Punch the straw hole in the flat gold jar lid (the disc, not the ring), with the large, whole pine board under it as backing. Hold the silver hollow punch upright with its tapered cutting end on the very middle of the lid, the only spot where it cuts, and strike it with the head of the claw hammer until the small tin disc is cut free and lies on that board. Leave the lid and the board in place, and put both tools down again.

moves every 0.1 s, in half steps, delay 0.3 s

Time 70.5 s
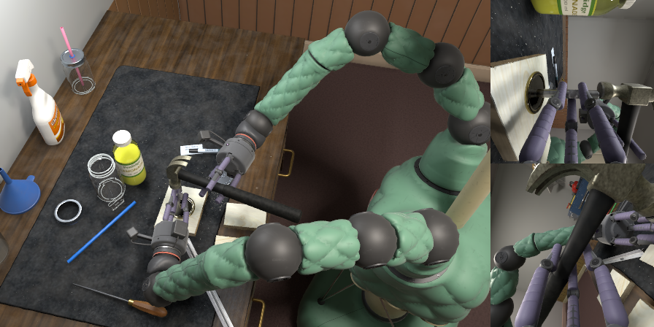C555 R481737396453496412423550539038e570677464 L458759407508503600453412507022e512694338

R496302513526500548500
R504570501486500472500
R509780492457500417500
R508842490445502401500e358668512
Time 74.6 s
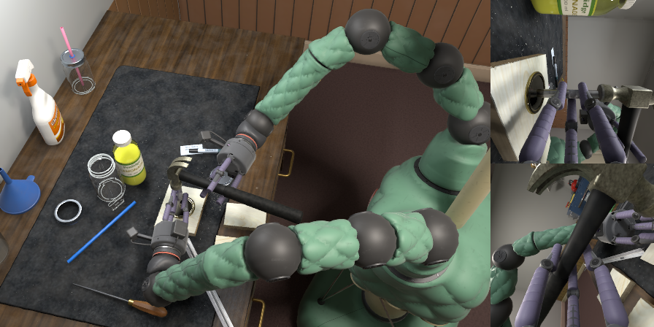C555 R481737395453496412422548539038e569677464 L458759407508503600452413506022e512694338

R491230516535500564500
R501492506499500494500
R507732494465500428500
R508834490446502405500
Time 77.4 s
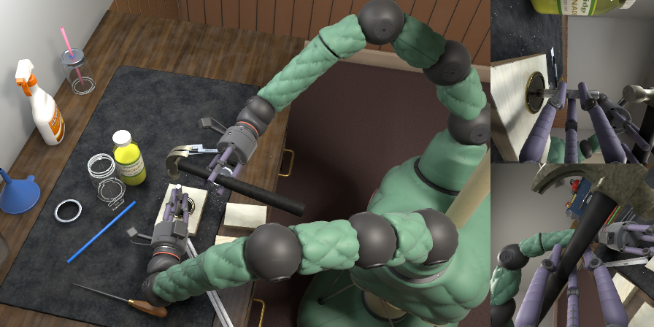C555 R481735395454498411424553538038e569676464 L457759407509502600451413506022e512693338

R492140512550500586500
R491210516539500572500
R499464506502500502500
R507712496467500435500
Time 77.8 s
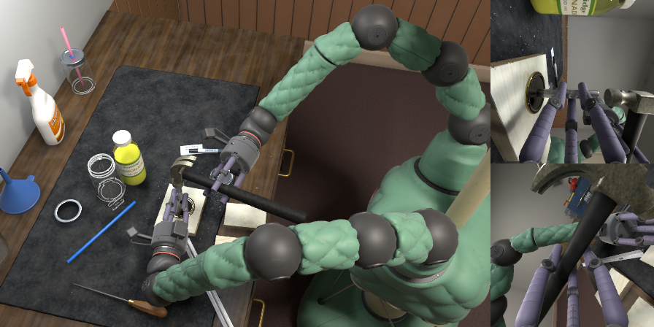C555 R482720395453501412417534544036e581661463 L457759407509501600451413506022e512694338

R508830490446502405500
R513834491446502403500
R517680493471502447500
R516492497505502503500
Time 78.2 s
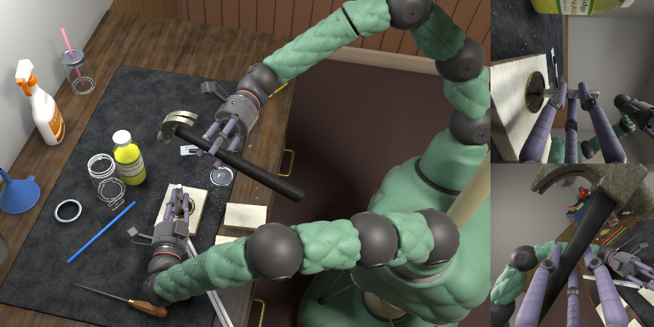C555 R481715395454502411417533544036e577667463 L458759407509502600451413506022e512694338

R523390493528500525500
R517354494526500529500
R509360502
hold
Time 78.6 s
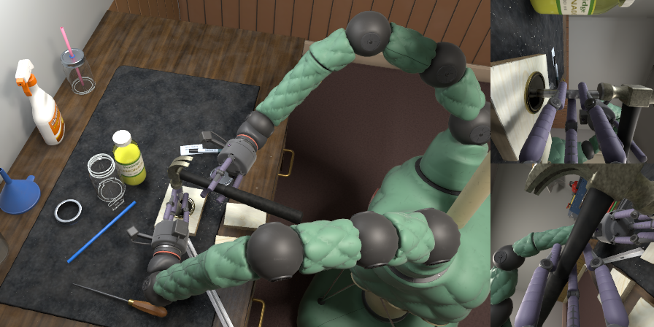C555 R482737395453499412423549540038e572674463 L458759407509502600453412506022e512694338

hold
hold
R502488500
R502464502505500513500
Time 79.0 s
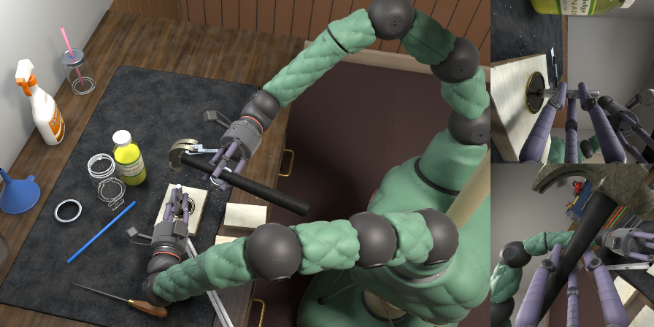C555 R483719395453502412418537544037e580664463 L457759407509502600451413506022e512694338

R503398505515500536500
R504330507528500558500
R504282509535500571500
R502348510
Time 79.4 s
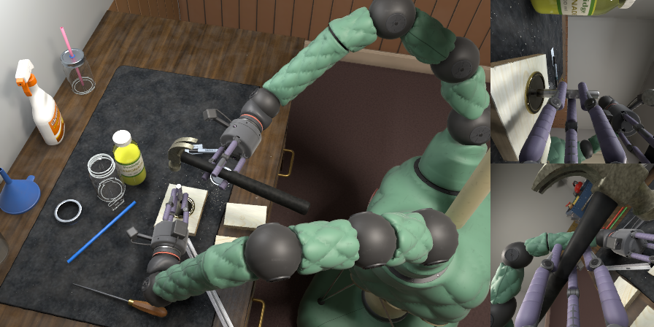C555 R483717395453501412417534545037e582662463 L457759407509502600451413506022e512693338

R496546503492500491500
R491736498462500434500e390598510
R489838494446500403500
R493840495443500401500
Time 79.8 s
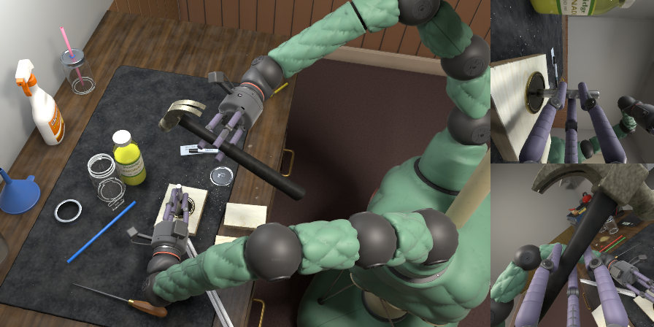C555 R483689396453500412412500547037e590653462 L458759407508502600452413506022e512693338

R501732496462500432500
R514544497493502487500
R527420493518502509500
R527296494531502534500
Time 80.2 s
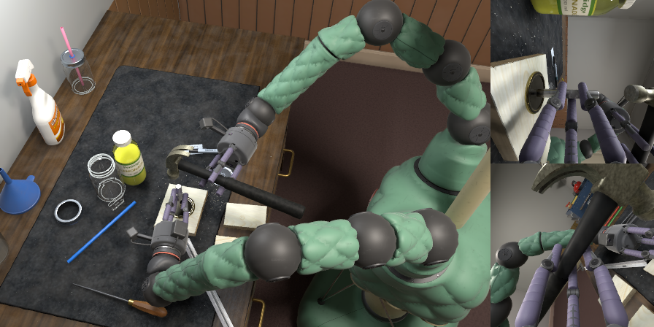C555 R481736395454496411422550538037e568678464 L457759407508502600451413506022e512693338

R517162505550500586500
R507176513549500592500
R502412508513500526500
R494666501472500453500
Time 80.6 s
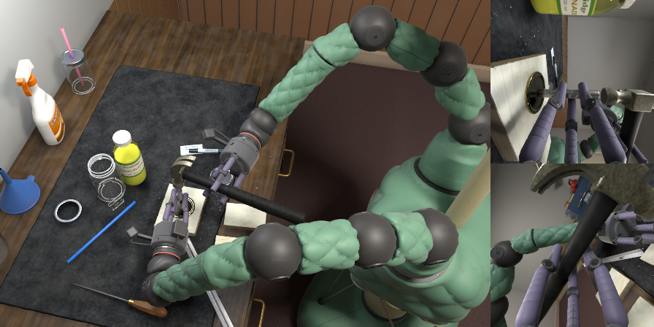C555 R483723395453500412418537544036e581662463 L457759407509502600451413506022e512694338

R489812494449500410500
R491834494444500403500
R501730496462502432500
R514544497493502487500
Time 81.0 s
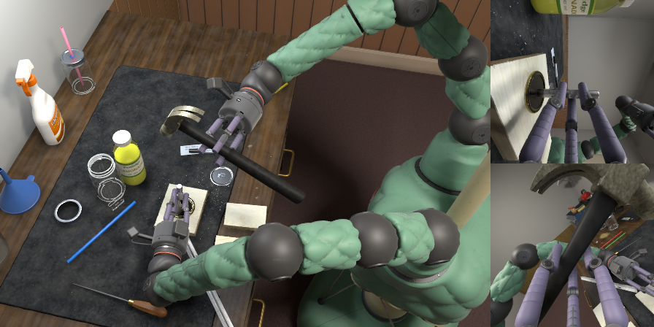C555 R482711395453501411414525545036e578665463 L458759407508502600452413506022e512694338

R527420494516502511500
R529300494533502540500
R515160505547502582500
R509178513543500581500
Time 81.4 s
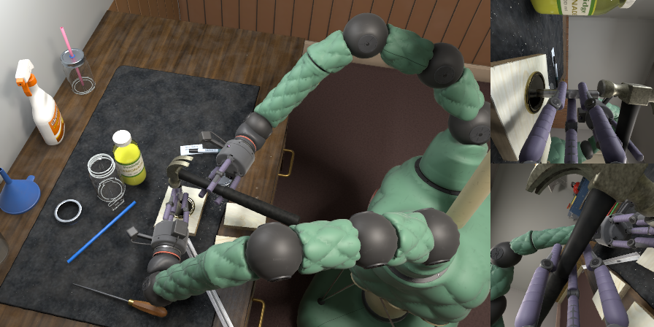C555 R481737396453497412421546541038e570676464 L458759407508503600453412506022e512694338

R502412508510500518500
R494666501473500448500
R489812494449500410500e355648511
R491836494444500403500
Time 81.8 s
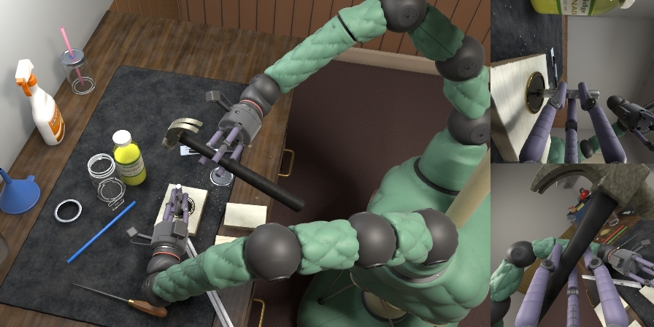C555 R483694396453500412412505547036e589654462 L458759407509502600452413506022e512693338

R501732496462500432500
R512544498494502489500
R527420494518502509500
R529298494533502540500
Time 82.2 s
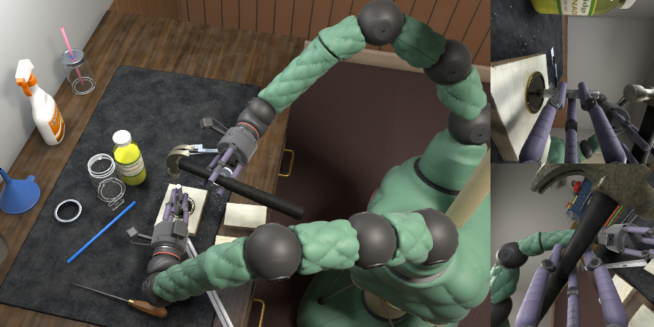C555 R481736395454496411422550538037e568678464 L457759407508502600451413506022e512693338

R515158505547502580500
R507176513545502581500
R501414506509500516500
R496666499473498448500
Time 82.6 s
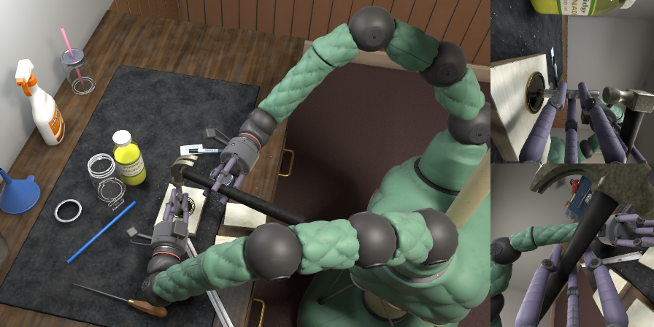C555 R483722395453499412416532544036e580662463 L457759407509501600451413506022e512694338

R489812494449500410500
R491834496446500405500
R501730496464502434500
R514544497494502489500
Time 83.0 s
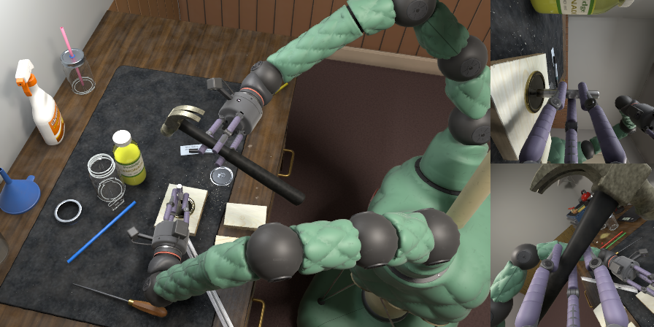C555 R482711395453500411414525545036e578665463 L458759407508502600452413506022e512694338

R527418492517502513500
R529298494533500540500
R515160505547500580500
R509178513543500581500
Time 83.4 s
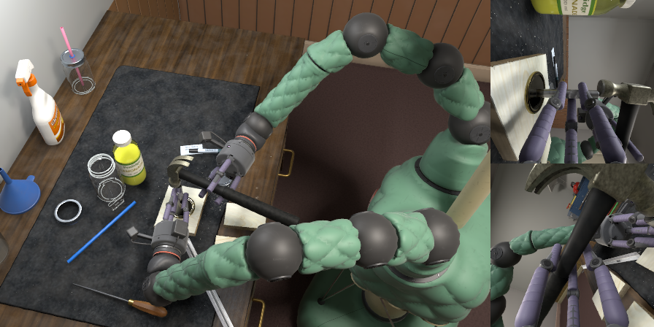C555 R481738396453497412421546541038e570676464 L458759407508503600452412506022e512694338

R502412508510500518500
R496666501473500448500
R489812496449500410500
R491836494446500403500
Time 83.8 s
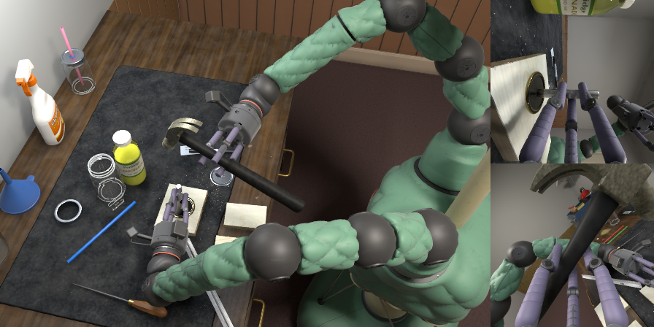C555 R483694396453500412412505547036e589654463 L458759407509502600452413506022e512694338

R501730496462502434500
R513544495494502489500
R527420492518502511500
R527300492533502540500e601360494
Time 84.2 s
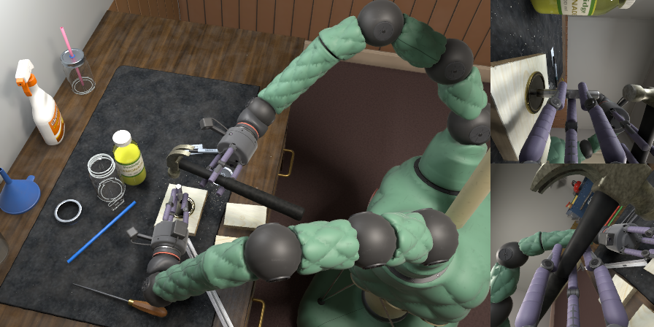C555 R481736395455496411422551537037e569678464 L457759407508502600451413506022e512693338

R515160505547502580500
R509178513545500581500
R504412507509500516500
R496666501473500448500
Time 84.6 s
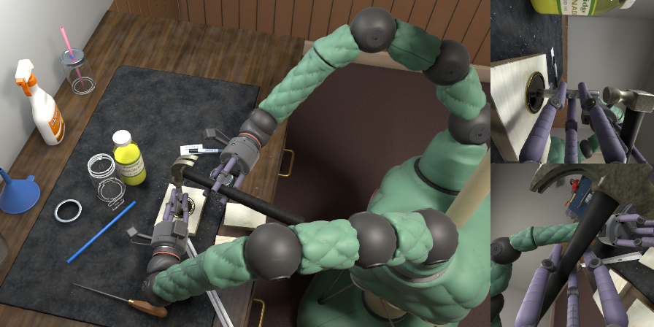C555 R482722395453499412416532544036e580662463 L457759407509501600451413506022e512694338

R489812496449500410500
R489836494446500403500
R499732496462500432500
R511544496494502489500
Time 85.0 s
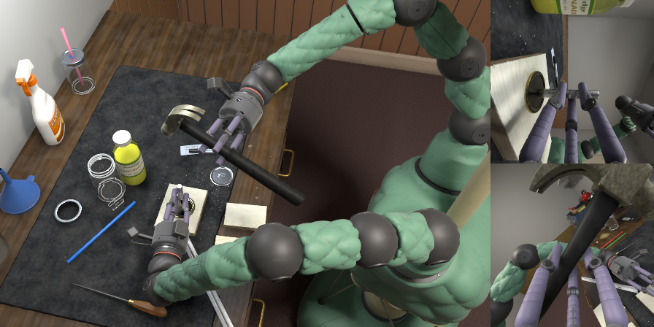C555 R482711395453500412415525545036e578665463 L458759407508502600452413506022e512694338

R529422492517502513500
R533354491524502526500
R522344498518500527500
R515394501
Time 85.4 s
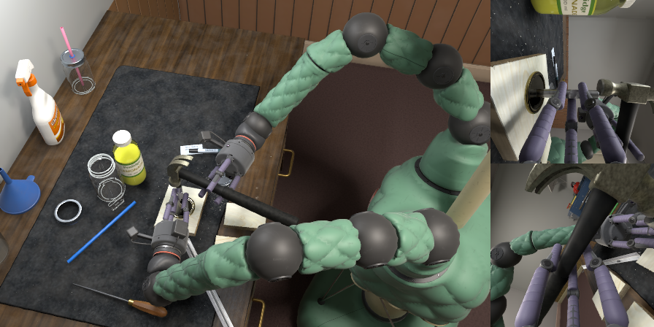C555 R481737396453497412421546541038e570676464 L458759407508503600452412506022e512694338

hold
hold
hold
hold
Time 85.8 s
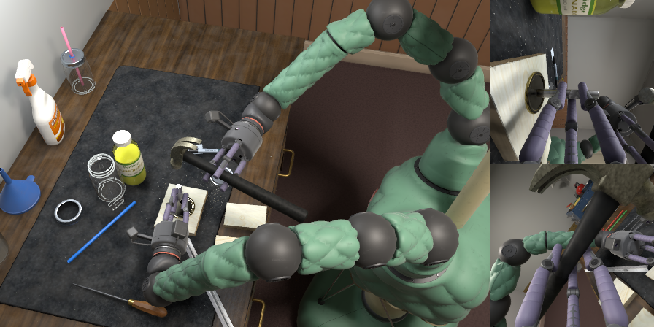C555 R484719394453500412417533544036e580663463 L458759407509502600452413506022e512694338

hold
R498350509524500546500
R496254513540500576500
R492366512520502541500
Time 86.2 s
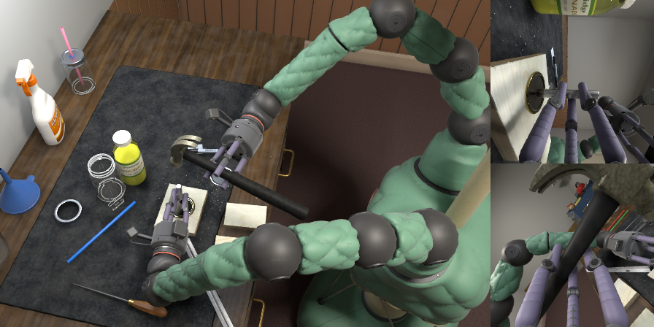C555 R484718394453500412416533544036e580663463 L458759407509502600451413506022e512693338

R496610503485500468500
R491796496454500415500
R489844494443500401500
R497784495453500418500
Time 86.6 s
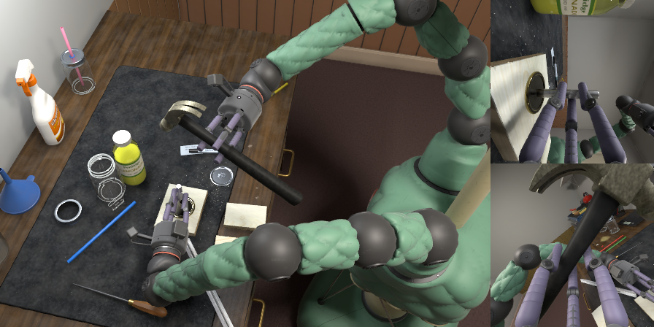C555 R483694396453500412412505547036e587656463 L458759407508502600452412506022e512693338

R509604496483502469500
R522452496513502505500
R531340492531502532500
R520200500543500571500
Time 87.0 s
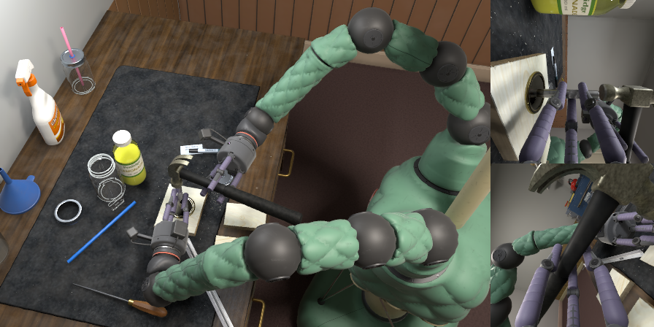C555 R480737396453494412421549538038e568679464 L458759407509502600451413506022e512693338

R511140512549500592500
R504336509522500538500
R498598502483500467500e448542506
R491790496456500415500
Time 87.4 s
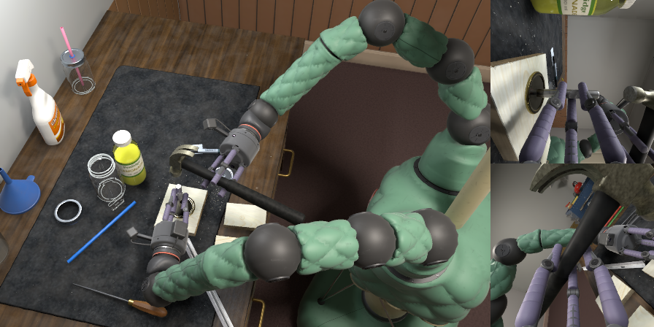C555 R483711395453499412414521546036e585658463 L458759407509502600451413506022e512694338

R489840494446500403500
R497780496455500419500
R509602496484502471500
R524452495512502508500
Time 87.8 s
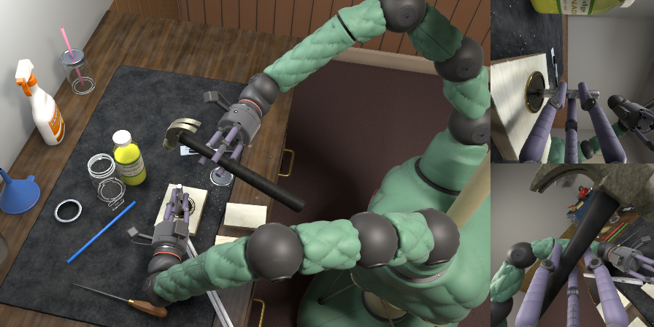C555 R482722395453500411418537543036e573670464 L458759407509502600451413506022e512694338

R533342489529502533500
R520200500543500571500
R509138513549502592500
R504334509522500538500
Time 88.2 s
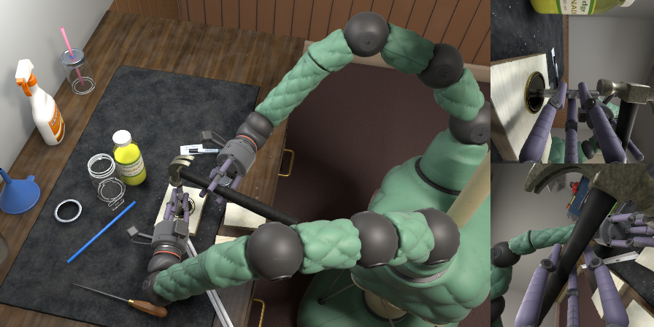C555 R482736395453498412421544542037e573672464 L458759407509502600452413506022e512694338

R498596502483500467500
R491788496454498415500
R489838494446500403500
R497780496455500419500
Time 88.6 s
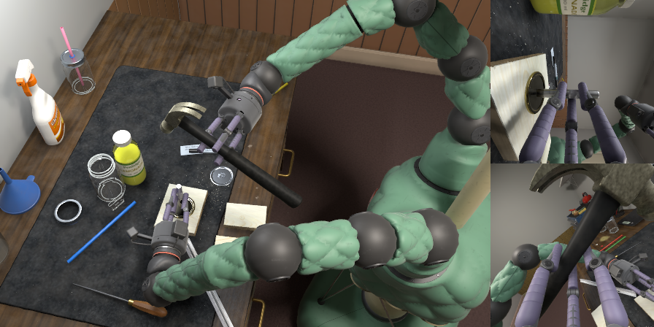C555 R483695396453500412412506547036e587656463 L458759407508502600452412506022e512694338

R509602496484502471500
R522454496513504505500
R531336492526500525500
R522198500542500567500
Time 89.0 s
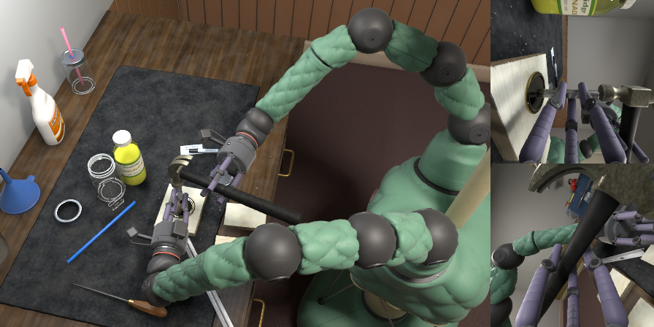C555 R480737396453494412421547539037e568679464 L458759407508503600451413506022e512693338

R509136514549500590500
R504334509520500539500
R496596503481500467500e448544506
R491788496454500415500
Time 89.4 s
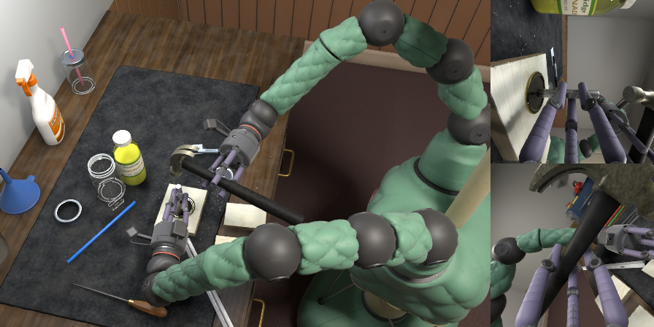C555 R483711395453499412414521546036e586658463 L458759407509502600451413506022e512694338

R489836494446500403500
R497778495455500419500
R509600496486502470500
R524454495512502508500
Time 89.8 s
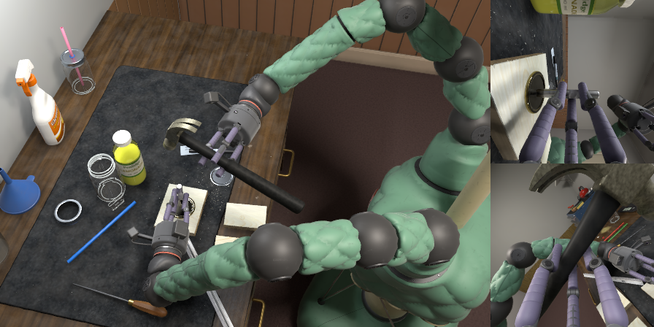C555 R481722395453499412418537543036e573670464 L458759407509502600451413506022e512694338

R531342492529502533500
R520200500543500571500
R509136513549500592500
R504332509522500540500
